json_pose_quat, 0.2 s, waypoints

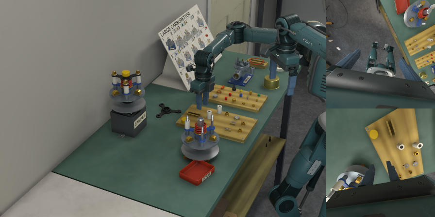R 476 -271 132, 1 0 -100, -84 -55 -1, 34. L 340 93 393, 0 0 -100, 0 -100 0, 110. Base. Camera 1136 1393 1198, -24 -82 -52, -96 29 -2
{"right": {"position": [0.476, -0.271, 0.132], "rotation": [0.003, -0.880, 0.475, -0.002], "gripper": 0.034}, "left": {"position": [0.340, 0.093, 0.393], "rotation": [0.001, 1.000, 0.000, 0.000], "gripper": 0.110}, "base": [0.000, 0.000, 0.000]}

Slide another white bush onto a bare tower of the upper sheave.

{"right": {"position": [0.445, -0.305, 0.105], "rotation": [0.000, -0.877, 0.480, 0.001]}}
